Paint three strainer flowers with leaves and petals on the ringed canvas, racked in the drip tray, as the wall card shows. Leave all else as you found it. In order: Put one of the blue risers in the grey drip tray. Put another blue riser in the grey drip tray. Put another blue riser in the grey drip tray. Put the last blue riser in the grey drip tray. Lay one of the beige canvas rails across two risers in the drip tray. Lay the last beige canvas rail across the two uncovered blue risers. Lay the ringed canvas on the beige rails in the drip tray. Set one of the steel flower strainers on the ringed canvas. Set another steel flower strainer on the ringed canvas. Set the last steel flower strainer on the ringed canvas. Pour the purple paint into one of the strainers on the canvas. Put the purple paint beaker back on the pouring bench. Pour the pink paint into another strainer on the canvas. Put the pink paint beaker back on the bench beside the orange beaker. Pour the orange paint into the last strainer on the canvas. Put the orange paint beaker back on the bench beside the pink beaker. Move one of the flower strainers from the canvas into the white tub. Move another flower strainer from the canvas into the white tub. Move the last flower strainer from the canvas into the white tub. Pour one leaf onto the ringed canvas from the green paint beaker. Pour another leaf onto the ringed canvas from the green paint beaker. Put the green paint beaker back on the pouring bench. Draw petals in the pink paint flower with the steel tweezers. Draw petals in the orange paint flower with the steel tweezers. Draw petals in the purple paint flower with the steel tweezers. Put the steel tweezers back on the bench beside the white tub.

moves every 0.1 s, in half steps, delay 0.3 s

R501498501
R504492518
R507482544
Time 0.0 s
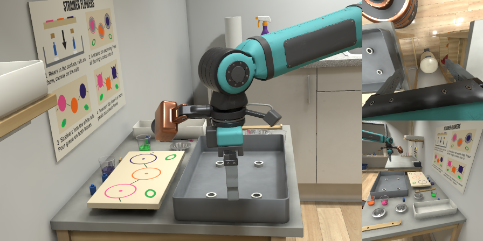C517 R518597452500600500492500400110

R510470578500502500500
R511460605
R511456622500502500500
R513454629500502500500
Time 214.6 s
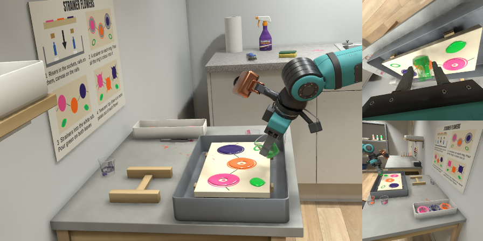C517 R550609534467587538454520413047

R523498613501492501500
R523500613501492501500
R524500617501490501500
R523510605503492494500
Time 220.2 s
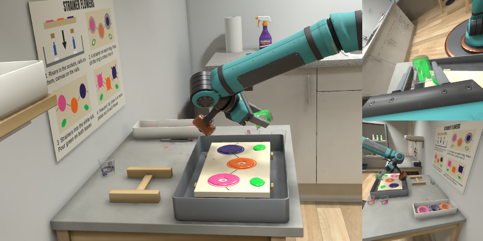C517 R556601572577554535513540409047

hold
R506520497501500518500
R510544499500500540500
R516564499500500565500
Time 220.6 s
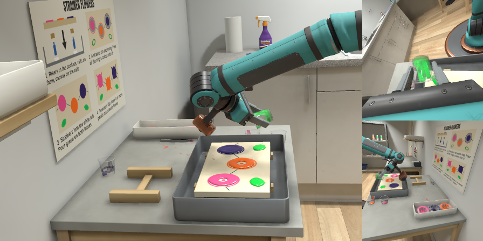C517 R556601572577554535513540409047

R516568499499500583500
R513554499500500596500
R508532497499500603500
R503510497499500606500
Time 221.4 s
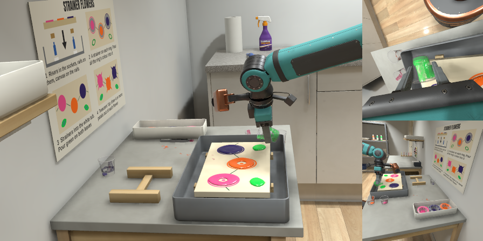C517 R559615572504594534476534409047

R459420524503506540500
R426442542501508518500
R401480557500512511500
R385508564500514511500
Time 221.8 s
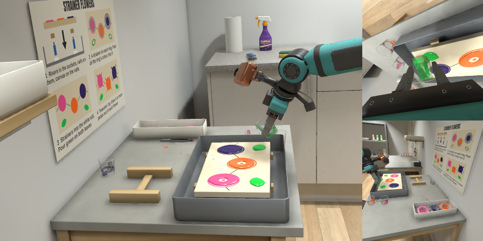C517 R555606573464586536462521410047

R380516567501514513500
R380518567503514511500
R381518565503516511500
R381518565501516513500
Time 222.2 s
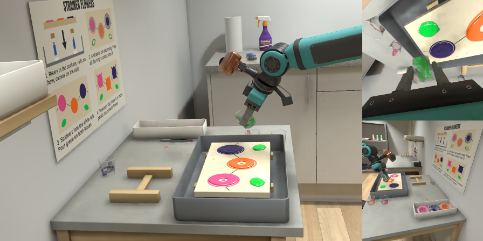C517 R537604584461584538454518413047

R380518564503516514500
R381520565504516516500
R381520562506518514500
R381520562506518514500
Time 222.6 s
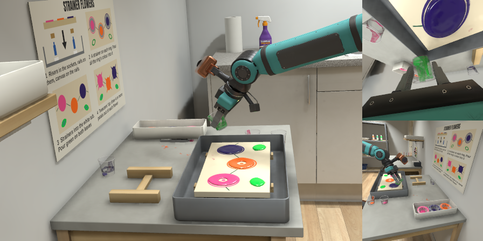C517 R516608595459581543445516418047

R381520562504520516500
R383524561506522517500
R383526558507524518500
R381530554508526520500
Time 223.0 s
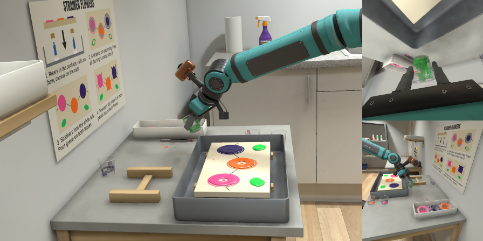C517 R495612607458576550435513425047

R381532551511530523500
R388538547514534523500
R395542537517536525500
R415546528516534524500
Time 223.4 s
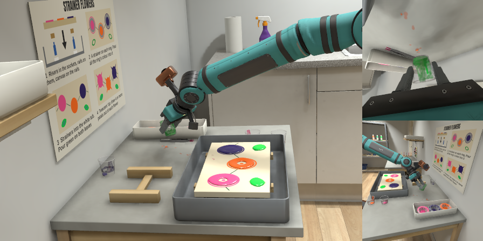C517 R474618617459569559423508437047

R436546518514528520500
R465542510510518513500
R486536503
R499524499
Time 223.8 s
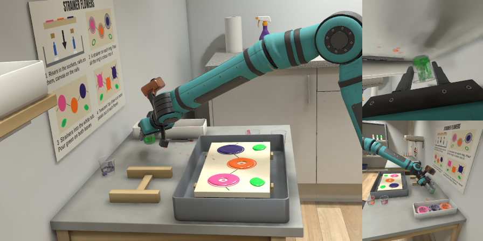C517 R458626623464558573411502454047

hold
hold
hold
hold
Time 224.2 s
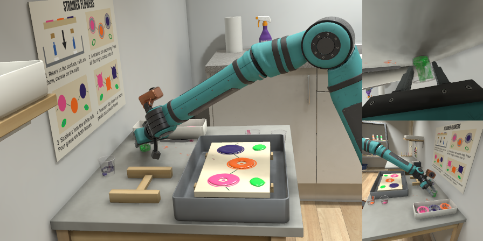C517 R456631623465556575409500457047

hold
hold
hold
R501498499500500500523
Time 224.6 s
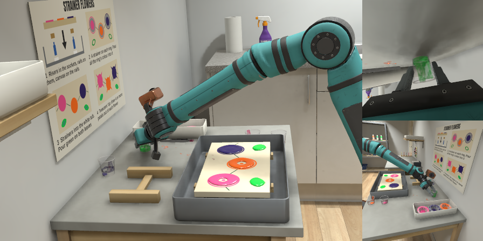C517 R456631623465556575410500457047

hold
hold
hold
hold
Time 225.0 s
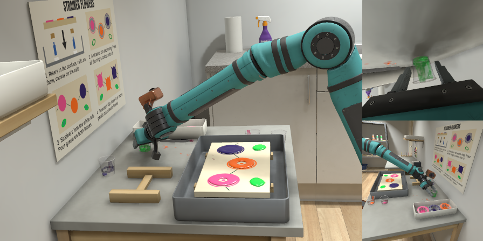C517 R456632623465556575410500457070

hold
hold
hold
R501494499
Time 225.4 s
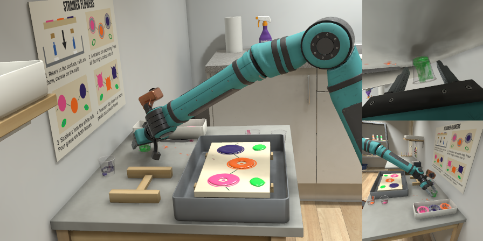C517 R456632623465556575410500457070

hold
hold
hold
hold
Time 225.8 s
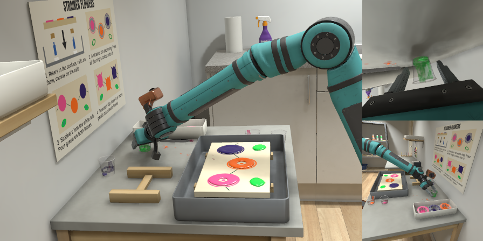C517 R456631623465556575410500457070

hold
hold
R501470499
R501440499
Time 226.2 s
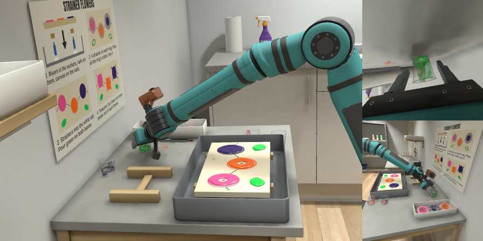C517 R456631623465556575410500457070

R504406499499498499500
R507394501496496496494
R514418506492490489500
R523454511487484482496
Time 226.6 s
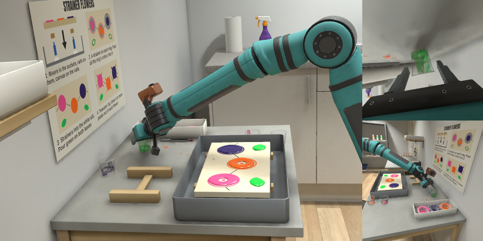C517 R456624623465556575410500457070

R525486514484478476500
R528496517484476473495
R530498516484476473500
R531502514484476473495
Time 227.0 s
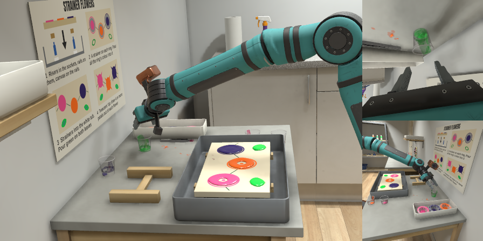C517 R459614625465564568414506450060

R530506516482474473500
R533508516480474472491
R541512521476468465500
R551512525472460458491
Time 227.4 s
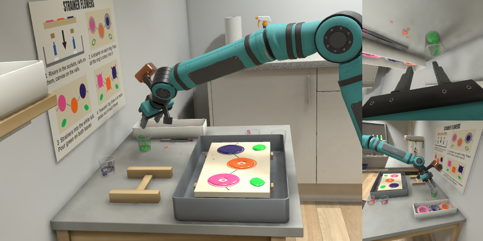C517 R464614628467576556424513437050

R559516531467452451500
R564516532466450446491
R565516531466450446500
R564518530469454449500
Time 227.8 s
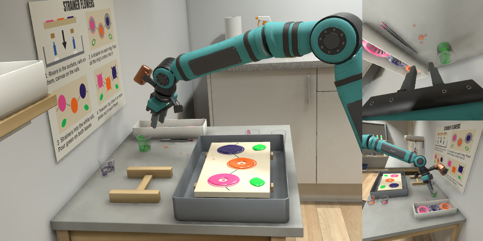C517 R472617633477590536443518420032

R548528523476466462500
R530534513484480476500
R514528506
R507512501499498496497
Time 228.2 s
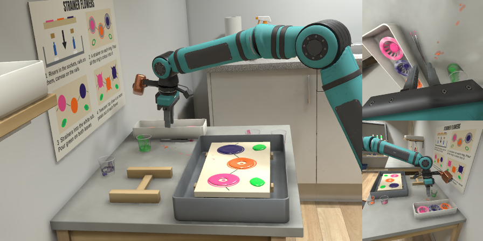C517 R482621638498599515473514405023

R504502499500500497497
R503498497500500500500
hold
hold
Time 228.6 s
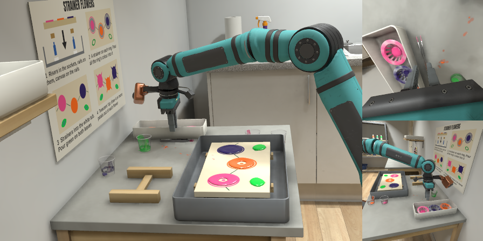C517 R483625639503599512477512403020

R501496499
hold
hold
R501512499
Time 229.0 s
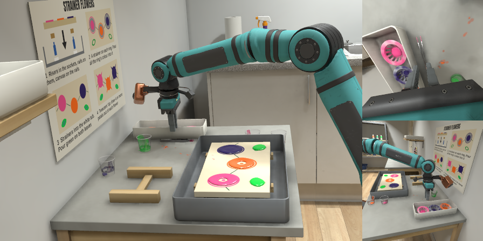C517 R483625639502599511477512403020

R501526499
R501542499
R501544499
R501540499
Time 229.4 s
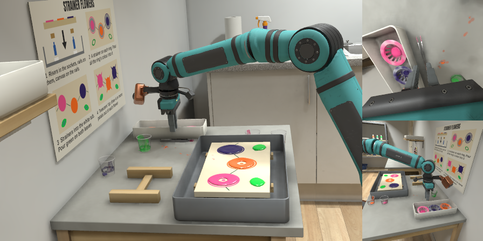C517 R483627639503599511477512403020

R501532499
R501520499
hold
R501500499
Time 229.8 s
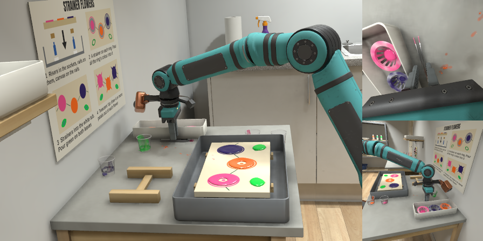C517 R483635639503599511477512403020

R501498499501500499496
hold
R501496499
hold
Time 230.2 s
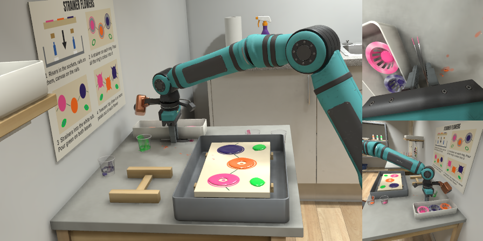C517 R483636639503599512477512403020

hold
hold
R501496499500500500496
hold
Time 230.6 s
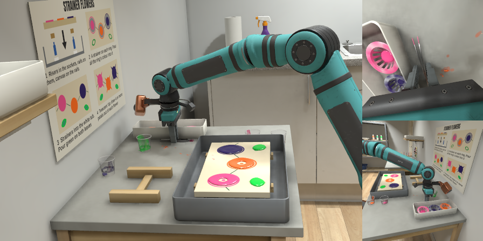C517 R483636639503599512477512403016

R501498499500500500497
hold
R503498497500500500497
hold
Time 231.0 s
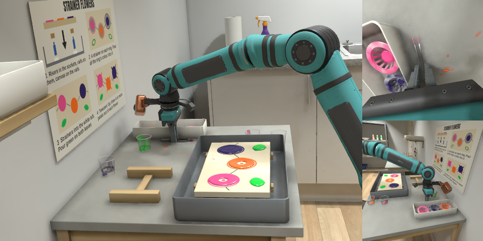C517 R483636639503599512477512403008

R501496499500500500497
R501496499
hold
R501496499501500501506
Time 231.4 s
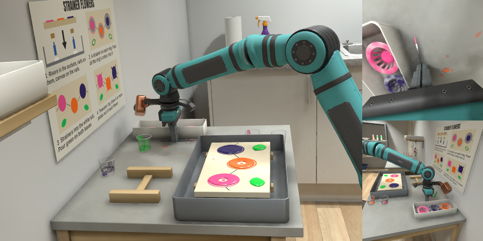C517 R483636639503599512477512403001

hold
hold
hold
hold
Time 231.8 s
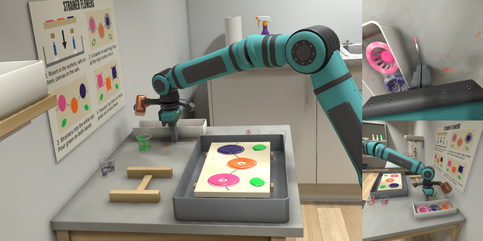C517 R483636639503599512477512403001

hold
hold
hold
R503468494499498501500
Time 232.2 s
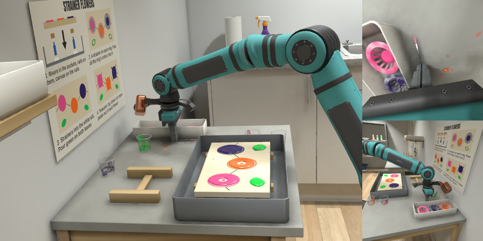C517 R483636639503599512477513404001

R503440486499496501500
R510418456499484507500
R517416424499472513500
R523424395497460520500
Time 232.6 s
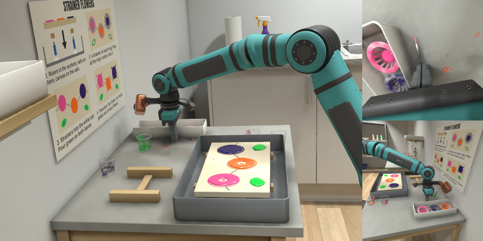C517 R483633639502599512478512403001

R524432380497454523500
R527442371496450524500
R527448368494448525500
R530450366492448525500
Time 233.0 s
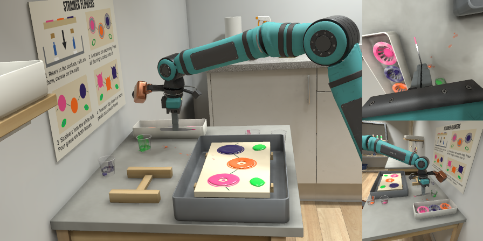C517 R486619624491599510497510401001

R528454364489448523500
R530456360487448521500
R530460360486448520500
R532464357484448521500
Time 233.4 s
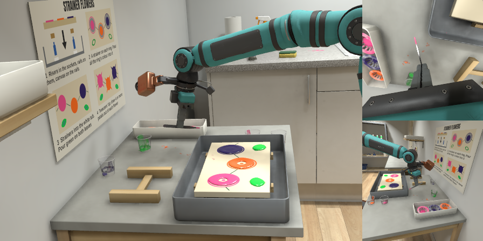C517 R491611601475597501527508404001

R534470356483446520500
R535476354479446518500
R537480353477446517500
R537484353477446514500
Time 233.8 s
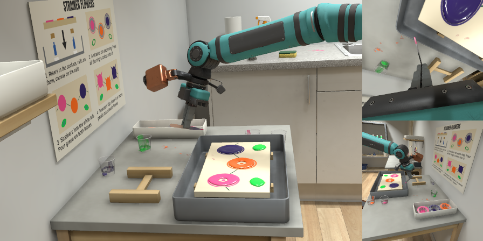C517 R496605577465592485554507416001

R538490351476444513500
R538496351475444511500
R541500351473444510500
R542502353473444507500
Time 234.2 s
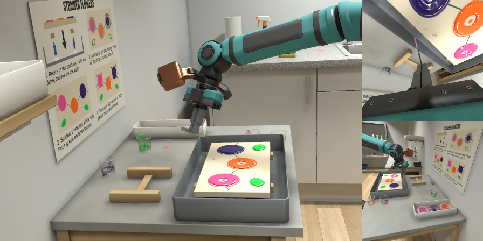C517 R501603555464587465575504434001

R544506354473444504500
R542506361475446503500
R541510371475452503500
R532516402480462503500
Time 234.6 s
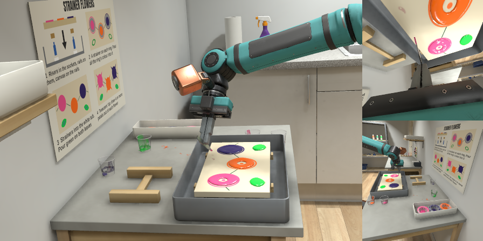C517 R509603526477577441594502466001

R521524436486476500500
R511520469493486499500
hold
hold
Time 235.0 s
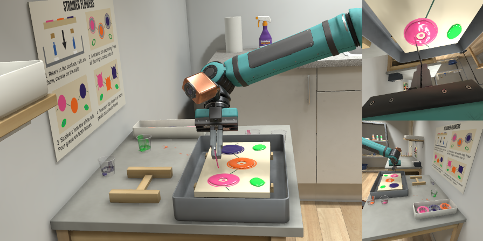C517 R515606508492569428599501489001

hold
hold
hold
hold
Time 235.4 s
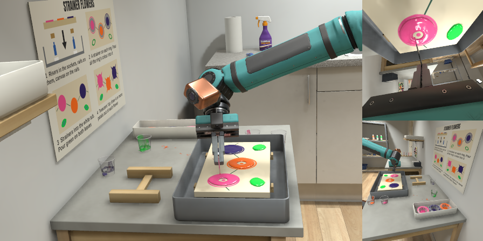C517 R515608507494568427600500492001

R501500499
hold
hold
hold
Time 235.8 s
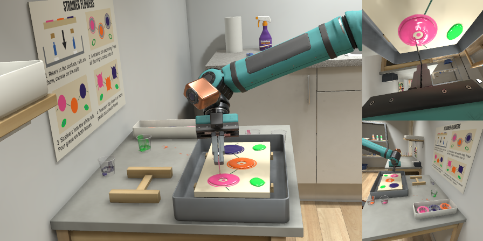C517 R515608507494568427600500492001

R499506507
R493514513
R487514521
R483506525
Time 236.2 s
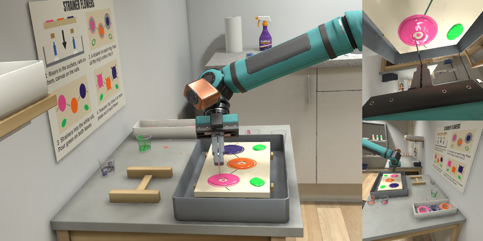C517 R515608507494568427600500492001

R480500531
R480498534
R479498535
R477498534
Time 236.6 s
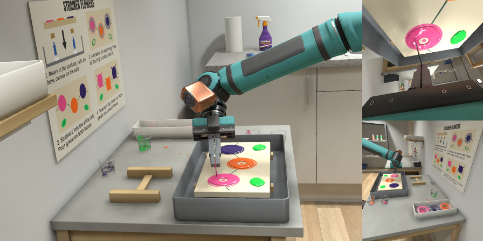C517 R512610511494568427600500492001

R477498534
R479496533
R486488523
R497480506
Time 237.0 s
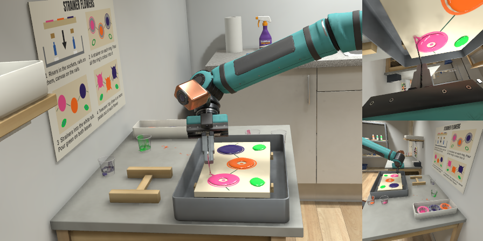C517 R508610517494568427600500492001

R518480465
R535488428
R545496404
R545504407
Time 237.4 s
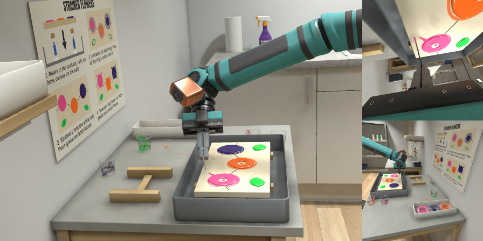C517 R507608519494568427600500492001

R527510434
R506514460
R484512479
R473504482
